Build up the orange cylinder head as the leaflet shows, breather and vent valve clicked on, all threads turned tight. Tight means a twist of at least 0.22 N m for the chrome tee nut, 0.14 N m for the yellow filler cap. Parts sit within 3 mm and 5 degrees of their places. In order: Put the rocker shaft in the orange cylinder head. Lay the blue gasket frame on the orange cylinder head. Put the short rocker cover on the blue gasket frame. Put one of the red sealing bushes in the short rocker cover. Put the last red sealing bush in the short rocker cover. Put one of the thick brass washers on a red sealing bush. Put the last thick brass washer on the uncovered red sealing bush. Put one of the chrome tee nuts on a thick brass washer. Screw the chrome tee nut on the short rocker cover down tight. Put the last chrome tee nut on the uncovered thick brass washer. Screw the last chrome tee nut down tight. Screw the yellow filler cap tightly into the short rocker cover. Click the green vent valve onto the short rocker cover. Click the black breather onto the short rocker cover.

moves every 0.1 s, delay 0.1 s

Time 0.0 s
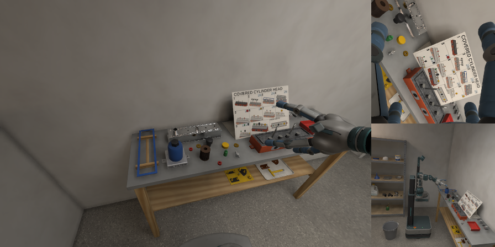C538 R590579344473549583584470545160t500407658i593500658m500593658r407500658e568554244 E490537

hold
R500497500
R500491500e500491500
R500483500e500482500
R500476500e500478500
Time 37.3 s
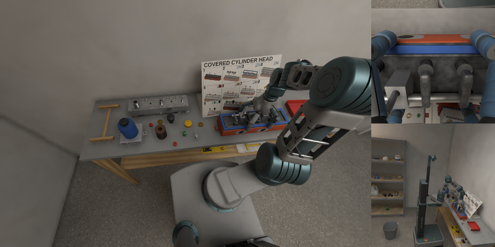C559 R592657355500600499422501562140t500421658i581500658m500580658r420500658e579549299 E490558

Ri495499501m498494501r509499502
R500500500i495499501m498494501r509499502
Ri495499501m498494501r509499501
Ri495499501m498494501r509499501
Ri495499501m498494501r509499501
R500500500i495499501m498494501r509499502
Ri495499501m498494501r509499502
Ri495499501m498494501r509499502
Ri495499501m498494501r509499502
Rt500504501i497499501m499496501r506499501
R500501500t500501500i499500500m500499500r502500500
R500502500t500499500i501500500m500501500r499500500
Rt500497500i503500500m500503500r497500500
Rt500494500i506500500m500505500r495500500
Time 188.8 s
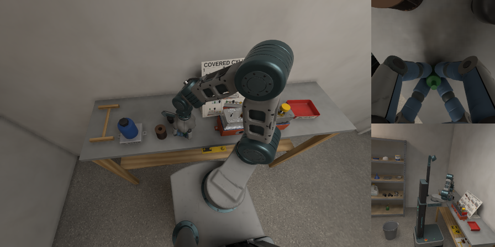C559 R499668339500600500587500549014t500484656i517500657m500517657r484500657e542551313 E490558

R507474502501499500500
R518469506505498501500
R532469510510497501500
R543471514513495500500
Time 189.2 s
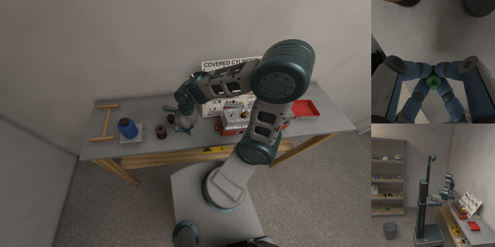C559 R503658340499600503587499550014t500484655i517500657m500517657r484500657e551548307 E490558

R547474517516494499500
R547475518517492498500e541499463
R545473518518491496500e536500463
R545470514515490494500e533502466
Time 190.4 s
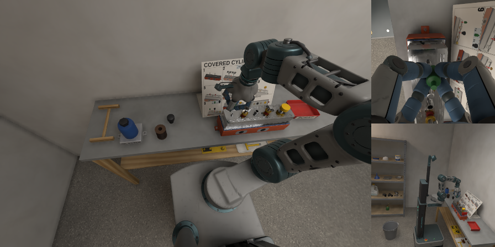C559 R555625350500600508562493578014t500484655i517500657m500517657r484500657e577547277 E490558

R503500501
hold
hold
hold
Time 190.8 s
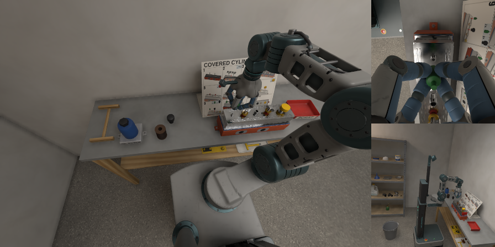C559 R558625351499600500562501579014t500484655i517500657m500517657r484500657e575546282 E490558

hold
hold
R499501500t500519489
hold
R499500500
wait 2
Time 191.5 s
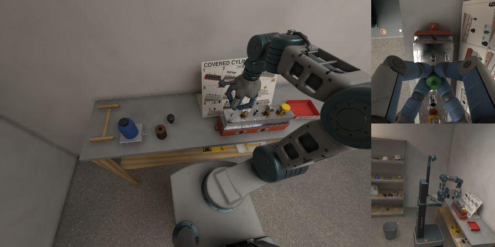C559 R557625351500600500562501579014t500484656i517500657m500517657r484500657e575546282 E490558

R499505500501500499500
R499512500502500498500
R500518499502500498500
R500521499m500466475
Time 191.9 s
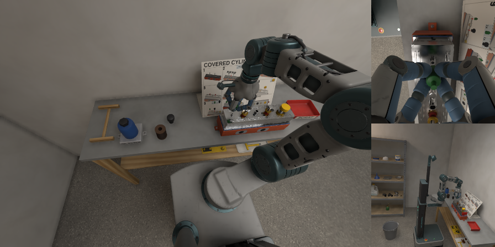C559 R557628351501600501562498579014t500484656i517500657m500517657r484500657e575546282 E490558

R500522499501500499500
R500520500
R500515500
R500510500
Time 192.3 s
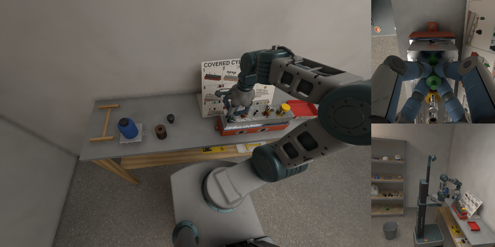C559 R557637351503600502562496579014t500484656i517500657m500517657r484500657e574546284 E490558

R500505500
hold
R500501500
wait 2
R500504500
R500507500
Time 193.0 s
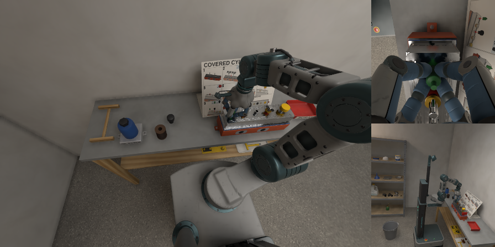C559 R557639351503600503562496579014t500484656i517500657m500517657r484500657e574546285 E490558

R500509500
R500511500
R499512500t500520488m500468477
R499512500
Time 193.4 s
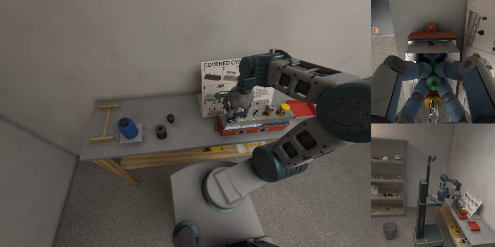C559 R557640351502600503562496579013t500484655i516500656m500517656r484500656e574546285 E490558

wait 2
R500509500
R500506500
R500503500
R499502500
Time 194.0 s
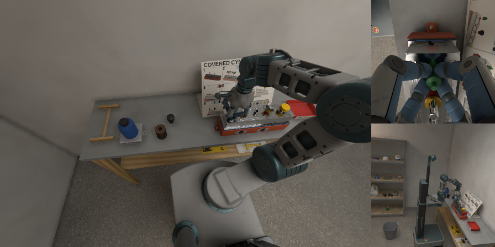C559 R557639351502600503562496579014t500484655i516500656m500517656r484500656e574546285 E490558

R499501500
hold
hold
R499500500
R499499500
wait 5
R499498500
hold
hold
R500500500
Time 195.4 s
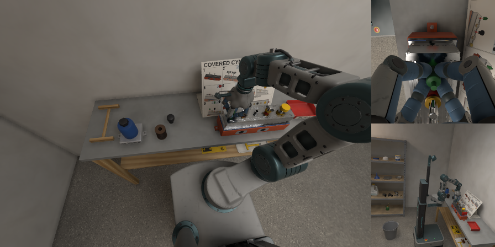C559 R557639351502600502562497579014t500484655i517500656m500517656r484500656e574546285 E490558

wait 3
Rt500512493i479500488m500479488r521500488
R499498500t500502499i496500498m500496498r504500498
Rt500498500i502500500m500502500r498500500
Rt500497500i503500500m500503500r496500500
Rt500492500i508500500m500508500r492500500
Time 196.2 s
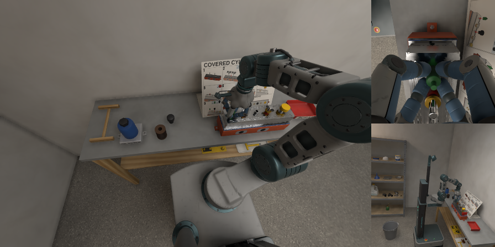C559 R557639350502600502562497579019t500482656i519500657m500520657r481500657e574546285 E490558

R500499500t500480501i519500500m500520500r480500500
Rt500483502i517500501m500517501r483500501
Rm500511500
Rr496500500
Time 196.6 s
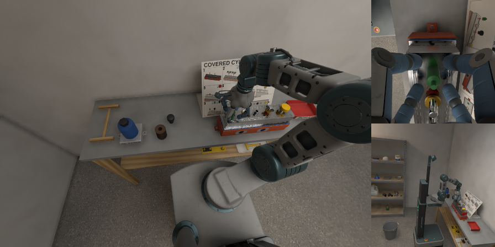C559 R557639351502600503562496579053t500464657i535500657m500536657r464500657e574546285 E490558

Rm500501500r499500500
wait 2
R500497500
R499490500
R496482499503500500500
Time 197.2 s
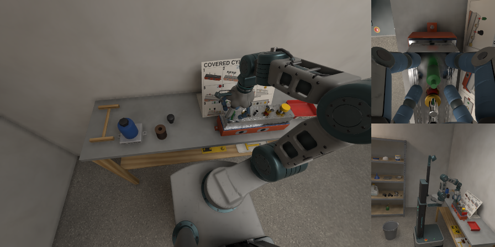C559 R557638350502600502562496579056t500463657i537500657m500538657r462500657e574546284 E490558

R490475499511501499500
R482473500519502499500
R472476503523503500500
R464485507522503503500
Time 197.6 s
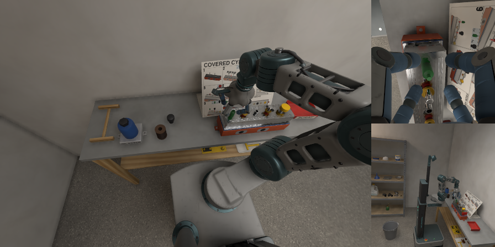C559 R551627351504597522563481575056t500463657i537500657m500538657r462500657e579548276 E490558

R457498511519503507500
R452507512515503510500
R448510512511503512500
R445509511508502513500
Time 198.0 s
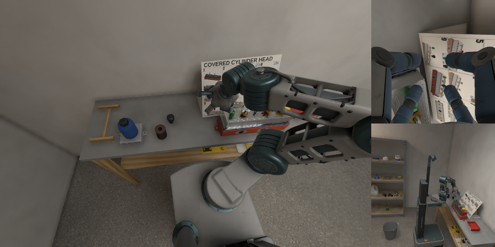C559 R532626356495588547570470565056t500463657i538500657m500538657r462500657e587550280 E490558

R444508506504502513500e477494523
R443509500501502513500
R444514493498502512500
R447518488496503511500
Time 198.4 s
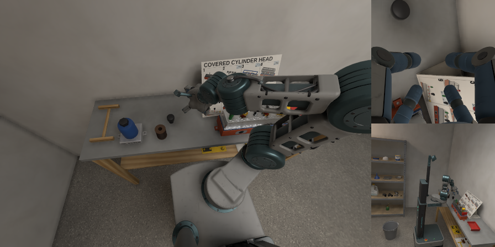C559 R508630358481584552577480561056t500463657i538500657m500538657r462500657e578547291 E490558

R452520483493503508500
R461519480493502506500
R475513482494501503500
R487506487496500501500
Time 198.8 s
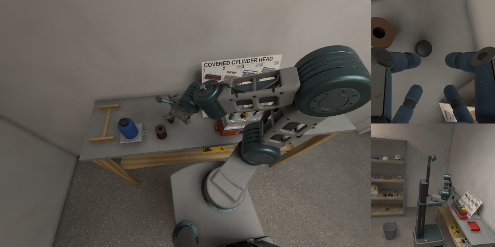C559 R490638351475585545581493559056t500463657i538500657m500538657r462500657e565546299 E490558

R495502493
R499501498
hold
hold
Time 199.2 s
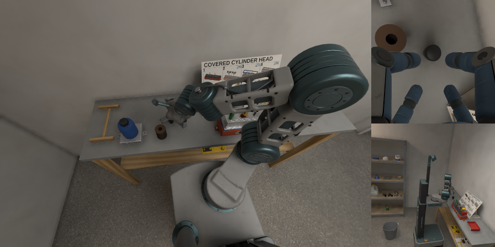C559 R487639348474586543581495559056t500463657i538500657m500538657r462500657e562546300 E490558

hold
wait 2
R501500500
hold
hold
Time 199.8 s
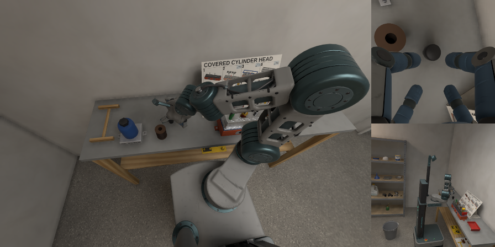C559 R488639348474587543581495559056t500463657i538500657m500538657r462500657e562546300 E490558

hold
R497502505496500498500
R494504510492500496500
R489509517485500491500
R487514521479500487500
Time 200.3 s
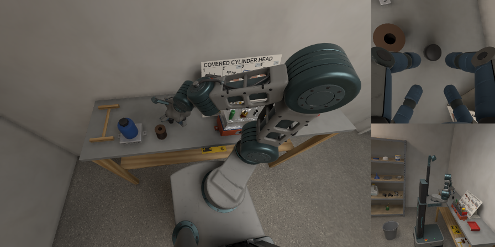C559 R486640350477590538581496559056t500463657i538500657m500538657r462500657e559546301 E490558

R485519524476500486500
R487523523478500487500
R492529517485500491500
R496534509492500496500
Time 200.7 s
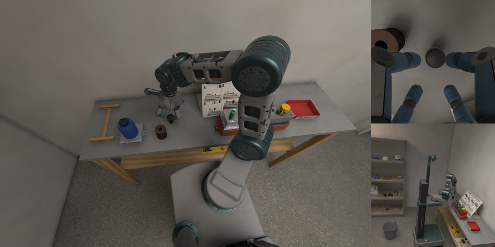C559 R481648358496600507580499560056t500463657i538500657m500538657r462500657e538551317 E490558

R499531503497500499500
R500525501
R500517500
R500511500
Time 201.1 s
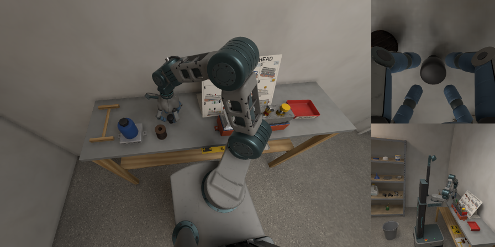C559 R480661360500600499580500560056t500463657i538500657m500538657r462500657e529556325 E490558

hold
hold
hold
hold
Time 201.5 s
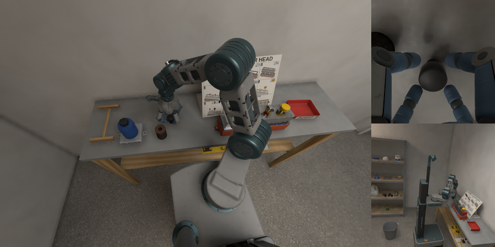C559 R480664361500600500580500560056t500463657i538500657m500538657r462500657e528557326 E490558

Rt500506500i494500500m500494500r506500500
Rt500512500i488500500m500488500r512500500
Rt500512500i488500500m500488500r512500500
Rt500503499i495500499m500495499r505500499
Rt500510495i484500493m500484493r516500493
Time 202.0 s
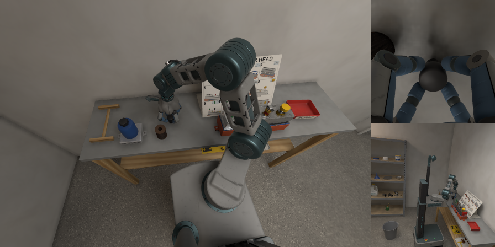C559 R480664361500600500580500560038t500472658i529500658m500529658r471500658e528557326 E490558

Rt500519490i472500484m500471484r529500484
Rt500523488i465500479m500464479r535500479
R500494500i466500480m500465480r534500480
R501488500501500500500
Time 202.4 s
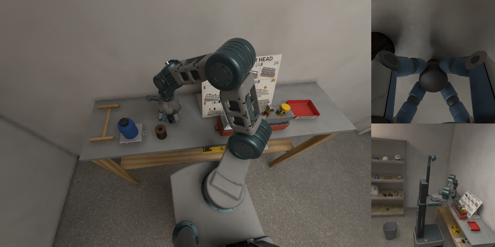C559 R480664361500600500580500560034t500474656i526500656m500527657r473500656e528557326 E490558

R503483500504500502500
R507480500509500504500
R521478502516499505500
R535477504521499505500
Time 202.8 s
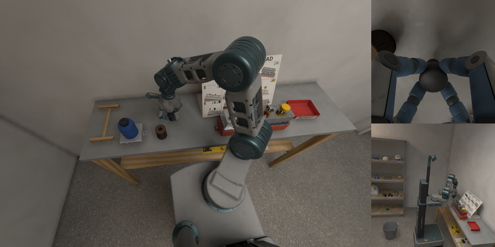C559 R481657361497600506580499560034t500474656i526500656m500527657r473500656e533553321 E490558

R546478506521498503500
R552481507519498501500
R554482507517498498500
R555481506516498495500
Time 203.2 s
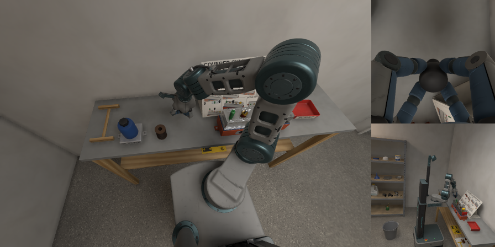C559 R499648364491593535579485560034t500474656i526500656m500527657r473500656e553547306 E490558

R555480505514498494500e537499469
R554478503513499493500e534500466
R554475500511499491500e531500466
R552473500508499491500e529501466
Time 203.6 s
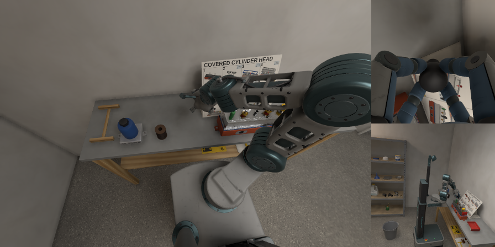C559 R523639367496584554575467557034t500474656i526500656m500527657r473500656e570546292 E490558

R552472499504499490500e528502466
R553470497501499490500
R552470496496499491500
R552470497492499492500
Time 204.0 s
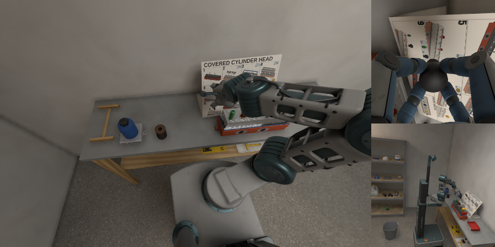C559 R546626366506579561568452556034t500474656i526500656m500527657r473500656e583547277 E490558

R552473496487499494500
R551477494483498496500
R549487491478498499500
R547498489474498502500t500521490m500465479r534500480
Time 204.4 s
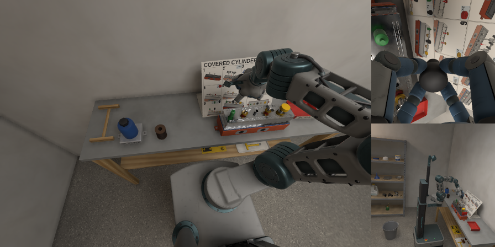C559 R568615364512588546562457566034t500474656i526500656m500527657r473500656e582548267 E490558

R539509488474498505500
R530517487476499507500
R520519488481500506500
R512516491487500505500
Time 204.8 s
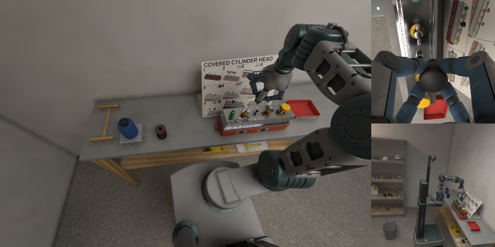C559 R585618357504599512562488578034t500474656i526500656m500527657r473500656e576546278 E490558

R505509495
R501503498498500500500
hold
hold
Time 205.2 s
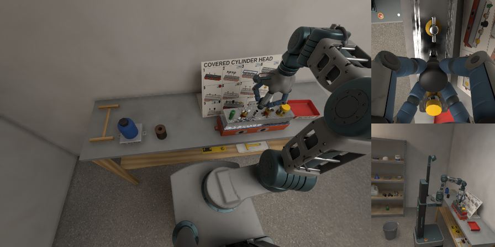C559 R588623354500600499562500579034t500474656i526500656m500527657r473500656e577547284 E490558

R500499500
hold
R500504500
R499511501501500500500
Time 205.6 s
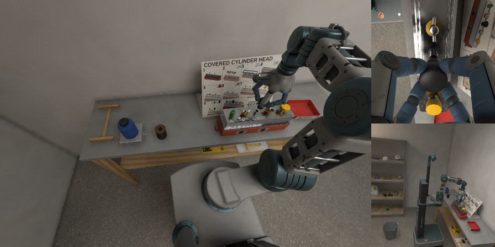C559 R588622354500600499562500579034t500474656i526500656m500527657r473500656e577547284 E490558

R499518500502500499500
R499522500
R500521500
R500516500
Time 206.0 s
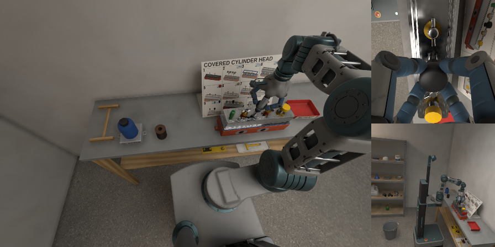C559 R588629354501600501562498579034t500474656i526500656m500527657r473500656e577547284 E490558

R500509500
R500503500
hold
R500501500
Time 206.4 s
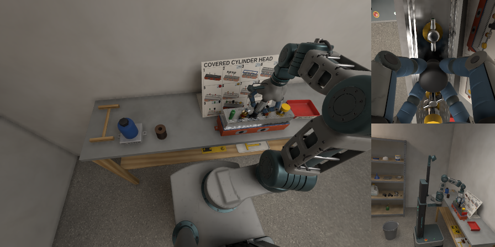C559 R588634354501600501562498579034t500474656i526500656m500527657r473500656e578547286 E490558

hold
R500503500
R500505500
R500508500
R500511500
R500512500
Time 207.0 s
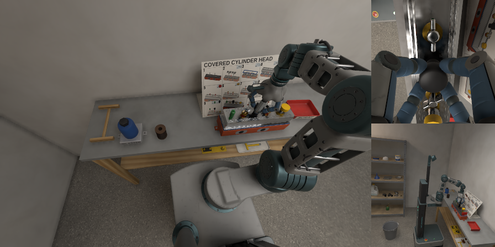C559 R588634355501600502562498579033t500474656i526500656m500527656r473500656e578547286 E490558

R500512500
R500513500
hold
R501511500
R501508500
R500505500
R500503500
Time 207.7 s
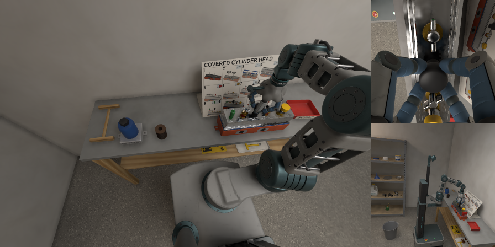C559 R588634355501600502562498579033t500474656i526500656m500527656r473500656e578547286 E490558

R500502500
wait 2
R500500500
R500499500
hold
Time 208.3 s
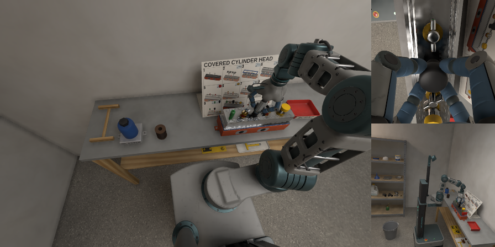C559 R588634354501600501562498579034t500474656i526500656m500527656r473500656e577547285 E490558

hold
R500499500
R500498500
hold
hold
R500500500
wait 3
Rt500513494i479500490m500478490r522500490
R500499500t500502499i496500499m500496499r504500499
R500498500t500498500i502500500m500502500r498500500
Rt500496500i504500500m500503500r497500500
Rt500494500i506500499m500506499r494500499
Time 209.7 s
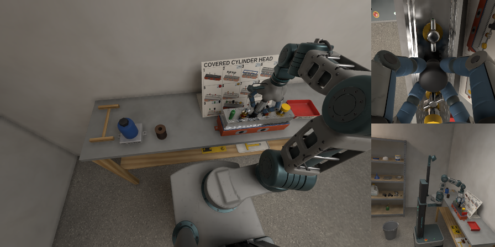C559 R588634354501600501562498579037t500473656i528500657m500529657r472500657e577547285 E490558

Rt500493501i507500500m500507500r493500500
Rm500505500
Rt500497501
Ri502500501
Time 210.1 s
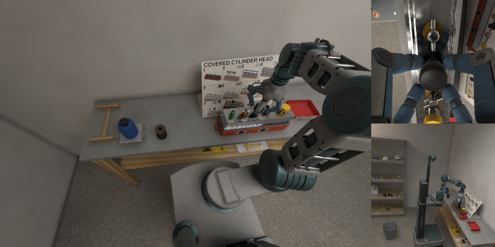C559 R588633354501600501562498579052t500465657i535500657m500536657r465500657e577547285 E490558

hold
R500498500t500499500
R500491500
R500483499502500499500
R498476496507500496500
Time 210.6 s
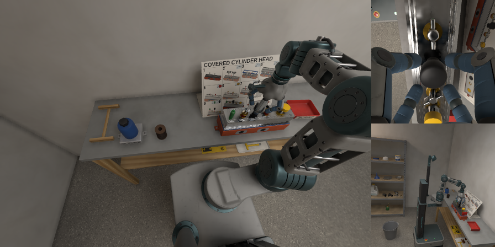C559 R588631354501600501562498579053t500464657i537500658m500536657r464500657e577547285 E490558

R494471491512500493500
R489469483514500491500
R485469476512500493500
R484470473
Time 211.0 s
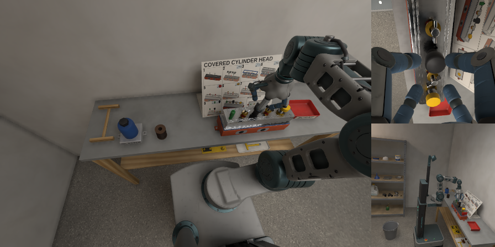C559 R585618349512598519561478577053t500463657i537500658m500536657r464500657e577547269 E490558

R485473474
R488481482497500501500
R492489489496500502500
R496495496
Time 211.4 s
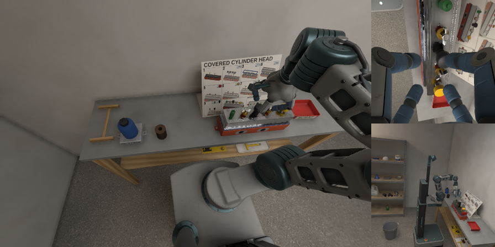C559 R579608340512597521560476576053t500463657i537500658m500536657r464500657e583550259 E490558

hold
R499500500
R499500500499500500500
hold
